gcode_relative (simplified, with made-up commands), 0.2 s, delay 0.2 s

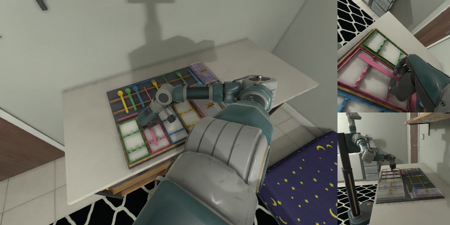R 363 -285 40, 2 -5 -100, 54 84 -3, 1, tips 18 34 106, 19 57 108, 7 44 64, -10 41 58, -22 41 52. Base. Head -56 55. Camera 92 -65 656, 32 -47 -82, -83 -56 0

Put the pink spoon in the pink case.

G91 G1 X0.1 Y1.5 Z-5.5 A-0.1 B-0.7 C0.0 S0.0
